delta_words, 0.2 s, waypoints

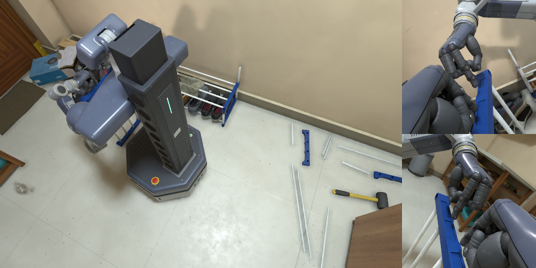R -610 979 943, -29 90 -33, -73 -43 -53, 0, tips 21 44 80, 18 48 125, 6 44 74, -10 40 67, -22 38 60. L -642 980 880, 20 90 39, -24 43 -87, 0, tips 21 -44 81, 17 -48 125, 7 -43 74, -10 -40 66, -23 -39 60. Base. Camera 1586, -5 88 48, 100 5 0

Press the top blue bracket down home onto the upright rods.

R left 21 down 1 near 38 tipaway 0t500500500i500499500m500500500r500500500l500500500 L left 22 down 1 near 37 ccw 2t500500501i500500500m500500500r500500501l500500500 B500500500
